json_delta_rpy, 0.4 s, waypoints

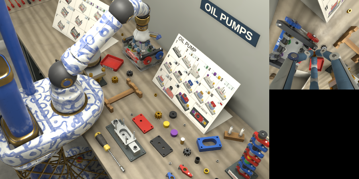R 548 151 145, 0 -1 -100, -99 -11 0, 8, tips 0 -11 146, 11 6 146, -10 6 146. Base. Camera -187 -869 1236, 38 55 -74, 83 -56 1

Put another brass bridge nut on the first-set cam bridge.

{"arm": {"position": {"x": 1.1, "y": -0.7, "z": -11.0}, "rotation": {"roll": -0.1, "pitch": 0.0, "yaw": 11.2}, "grip": 0.00, "thumb": {"thumb_x": 0.0, "thumb_y": 11.6, "thumb_z": -6.4}, "index": {"index_x": -15.1, "index_y": -8.6, "index_z": -9.4}, "middle": {"middle_x": 14.8, "middle_y": -8.7, "middle_z": -9.4}}}
